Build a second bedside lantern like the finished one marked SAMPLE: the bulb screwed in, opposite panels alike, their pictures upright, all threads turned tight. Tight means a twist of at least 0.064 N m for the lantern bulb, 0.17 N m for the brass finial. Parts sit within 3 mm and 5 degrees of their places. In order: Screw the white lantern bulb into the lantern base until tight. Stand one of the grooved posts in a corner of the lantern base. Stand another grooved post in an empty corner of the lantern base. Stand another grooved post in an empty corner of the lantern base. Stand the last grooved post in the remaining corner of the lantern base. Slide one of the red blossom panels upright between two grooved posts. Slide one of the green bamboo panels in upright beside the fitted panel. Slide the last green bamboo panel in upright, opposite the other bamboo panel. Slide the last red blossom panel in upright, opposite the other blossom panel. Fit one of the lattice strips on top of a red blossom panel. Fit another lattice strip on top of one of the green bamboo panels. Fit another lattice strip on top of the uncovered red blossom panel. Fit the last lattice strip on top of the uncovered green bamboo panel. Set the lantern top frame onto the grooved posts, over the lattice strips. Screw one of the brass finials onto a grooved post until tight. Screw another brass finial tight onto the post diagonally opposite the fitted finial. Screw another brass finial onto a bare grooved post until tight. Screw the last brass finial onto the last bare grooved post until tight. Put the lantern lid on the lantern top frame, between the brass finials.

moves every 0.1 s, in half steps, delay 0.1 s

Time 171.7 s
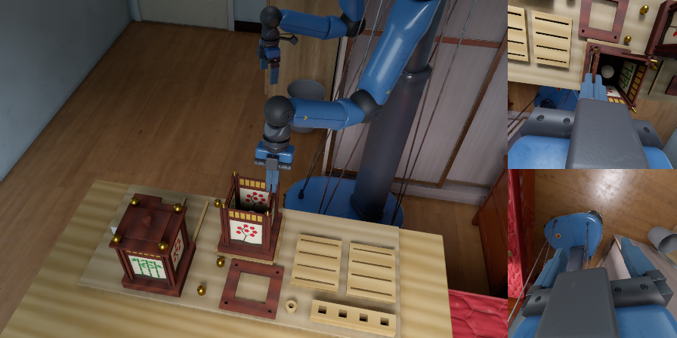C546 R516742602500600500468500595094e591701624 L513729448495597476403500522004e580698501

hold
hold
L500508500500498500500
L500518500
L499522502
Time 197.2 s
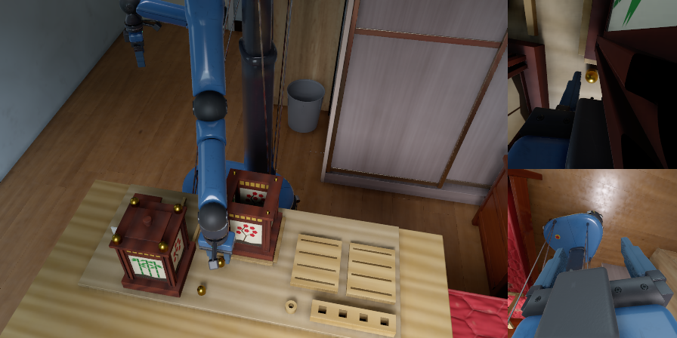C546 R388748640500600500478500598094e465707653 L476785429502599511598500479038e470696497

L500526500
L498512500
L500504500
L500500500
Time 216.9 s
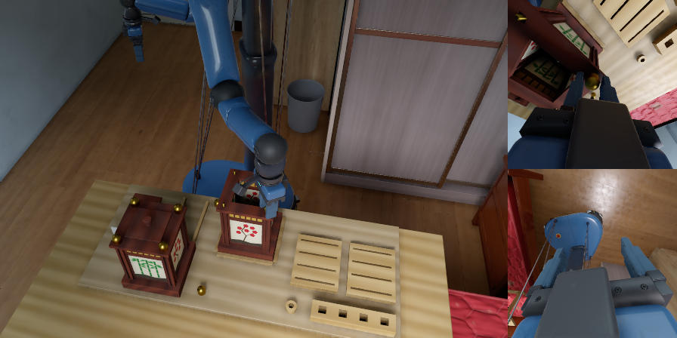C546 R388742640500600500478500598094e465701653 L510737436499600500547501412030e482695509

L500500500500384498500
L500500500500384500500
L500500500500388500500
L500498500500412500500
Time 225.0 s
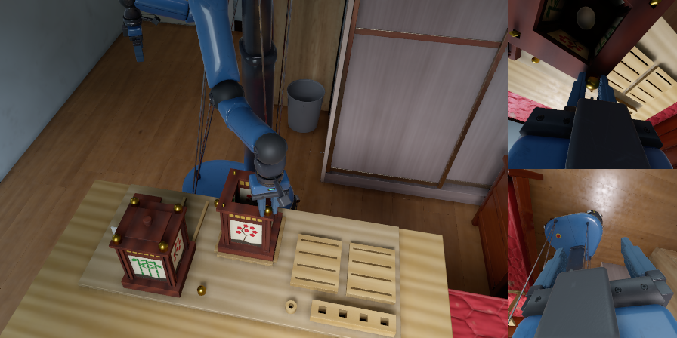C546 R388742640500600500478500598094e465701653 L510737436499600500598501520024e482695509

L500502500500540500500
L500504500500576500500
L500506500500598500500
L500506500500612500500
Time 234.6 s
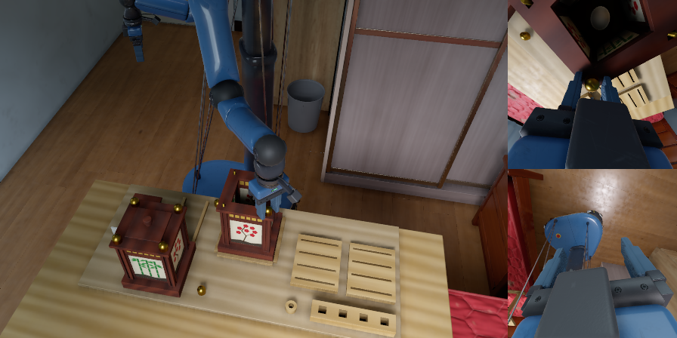C546 R388742640500600500478500598094e465701653 L510738436500600500584500554035e481695509

hold
L500496500
L500488500
L500478500500500500503
L497466497502496500500
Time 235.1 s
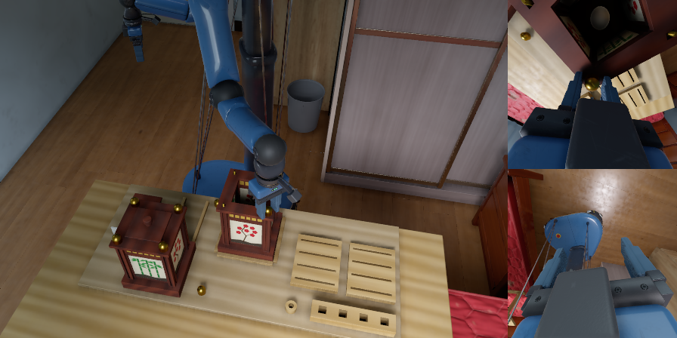C546 R388742640500600500478500598094e465701653 L510737436500600500585500553035e481695509

L491458494502488500500
L482470488500472500500
L471488483500458500500
L459496474500442500500
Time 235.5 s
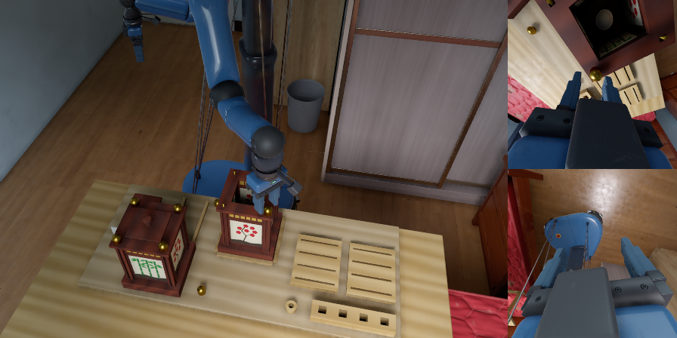C546 R388742640500600500478500598094e465701653 L508730435500600500578500563038e482694507

L448498466500426500500
L443500463500416500500
L439502462500410500500
L435508459500408500500
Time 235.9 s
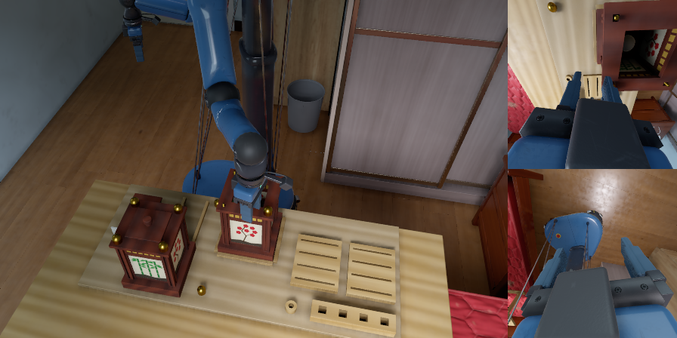C546 R388742640500600500478500598094e465701653 L497729428500600500535500594038e478692502

L435516459500408502500
L435524459500406502500
L437534459500406500500
L437542459498408500500
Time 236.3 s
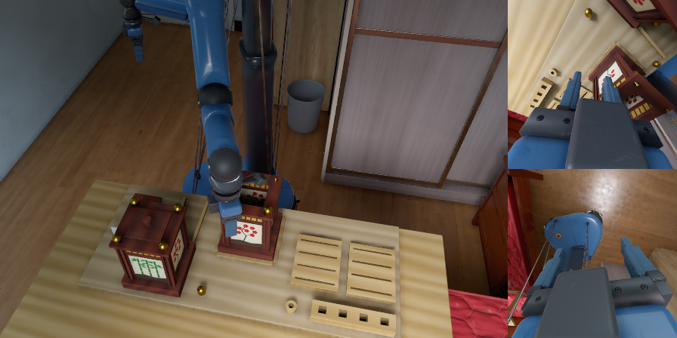C546 R388742640500600500478500598094e465701653 L483733419499600501465499594038e474689496

L439546462498410500500
L444542465500420500500
L453536471500432500500
L464532478498446500500
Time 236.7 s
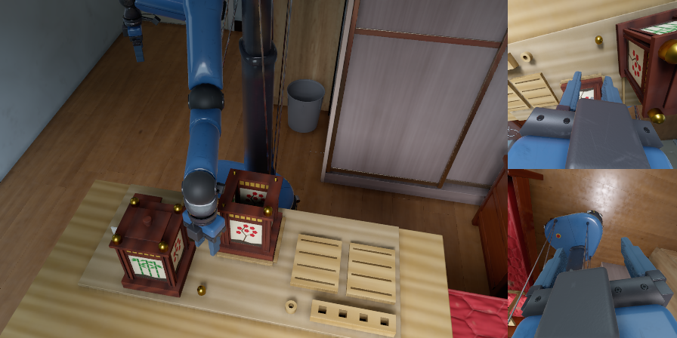C546 R388742640500600500478500598094e465701653 L469743410500600500414500551038e468685490

L473530484498460500500
L488526491500478502500
L495522497500492502500
L500512500
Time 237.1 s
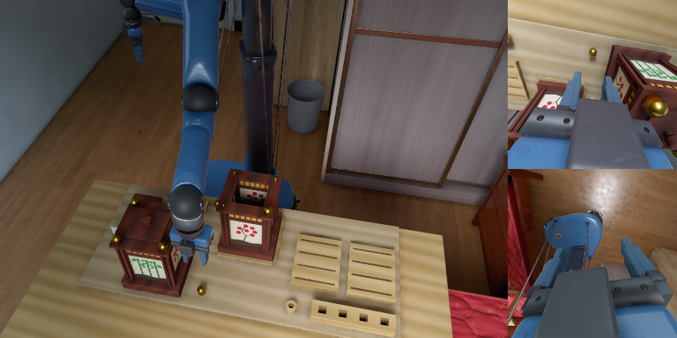C546 R388742640500600500478500598094e465701653 L463750406500600500403500522038e466681485

L500502500
hold
hold
R500504500 L500504500
R500514500e500514500 L500514500e500514502
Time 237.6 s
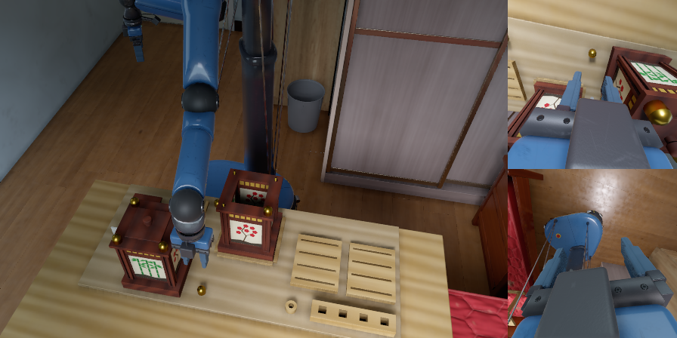C546 R388742640500600500478500598094e465701653 L463751406500600500402500521038e466681485

R500528500e500532500 L500528500e500532502
R500540500e500540500 L500542500e500542500
R500550500e502540500 L500550500e500540498
R500550500e502540500 L500548500e500540500
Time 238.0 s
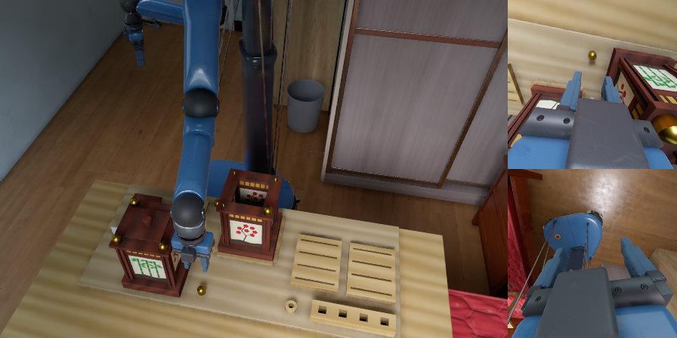C546 R388748640500600500478500598094e465706653 L463758406500600500402500521038e466687485

R500542500e500540500 L500542500e500540500
R500540500e500540500 L500540500e500540500
R500540500e500540500 L500540500e500540500
R500538500e500540500 L500538500e500542502
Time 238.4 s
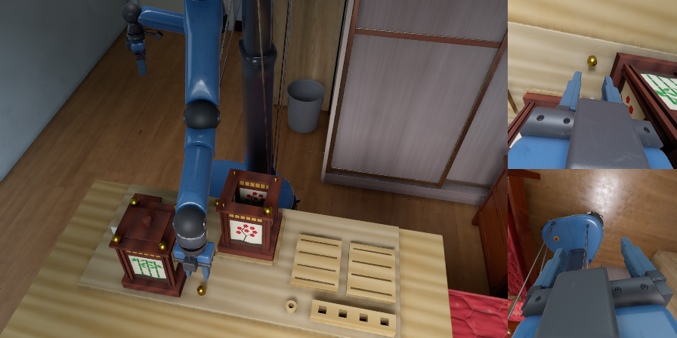C546 R388758640500600500479500598094e465715653 L463768406500600500402500521038e466695485

R500538500e500540500 L500536500e500542502
R500536500e500540500 L500536500e500542502
R500526500e498540500 L500526500e500542502
R500510500 L500510500e500524502
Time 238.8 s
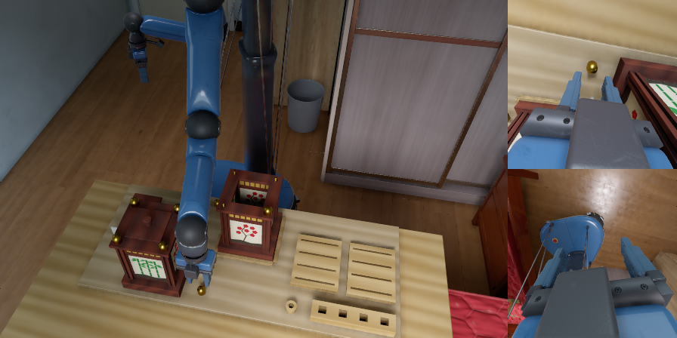C546 R388767640500600500478500598094e465725653 L463777406500600500402500521038e466705485

hold
hold
hold
hold
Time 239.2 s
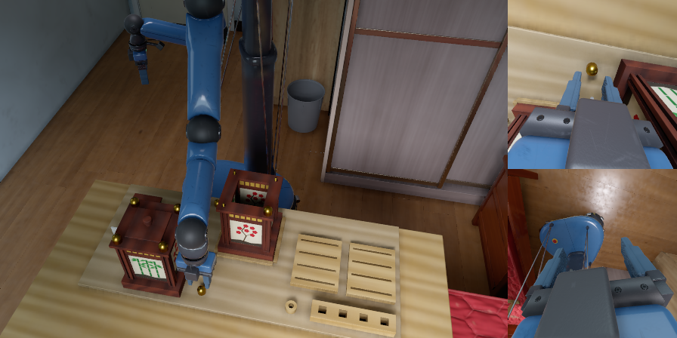C546 R388768640500600500478500598094e465728653 L463778406500600500402500521038e466708485

L500514500500498500500
L502528500
L502540500
L500548500
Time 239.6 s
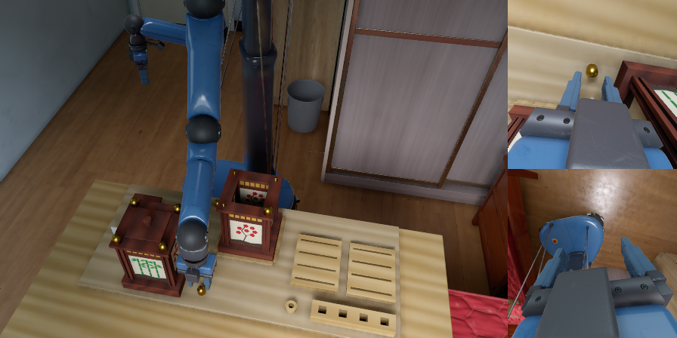C546 R388768640500600500478500598094e465728653 L463781406500600500402500521038e466707484

L500542500
L500528500
L500514500
hold
